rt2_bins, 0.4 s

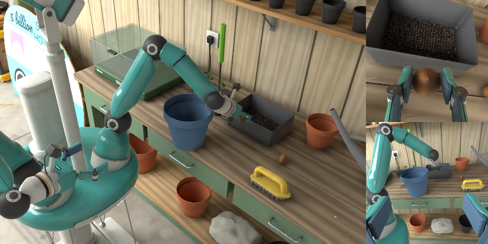R 383 -102 1267, -10 99 -7, 99 9 -8, 96. L 381 596 1035, 6 74 -67, 98 7 17, 40. Camera 1077 -462 1938, -56 57 -60, 71 70 0

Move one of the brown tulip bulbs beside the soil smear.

0 128 128 128 128 128 128 0 98 142 185 153 111 94 173
